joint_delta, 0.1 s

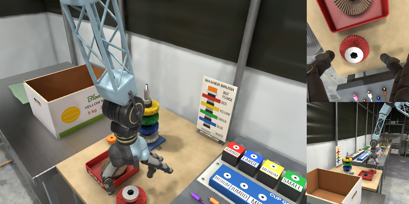R joints 2 50 7 117 -24 13 29, 620 35 86, 2 0 -100, 100 -6 2, 112, tips 0 -69 176, 30 121 160, 0 66 178, -30 124 157. Torso joints 632. Camera 441 -408 664, 44 74 -51, 86 -51 0

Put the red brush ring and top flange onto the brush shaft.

R504506494507480489477501t500500500i500504496m500500500r500500500
